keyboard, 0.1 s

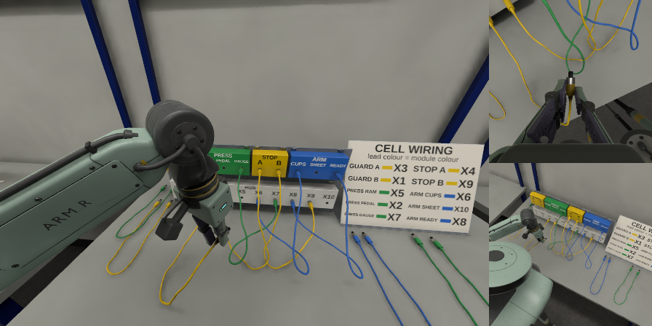R -56 301 240, 11 98 15, 84 -1 -55, 14. Base. Camera 481, 0 46 89, 100 0 0

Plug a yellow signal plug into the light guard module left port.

> a22 r4 w8 q4 x14
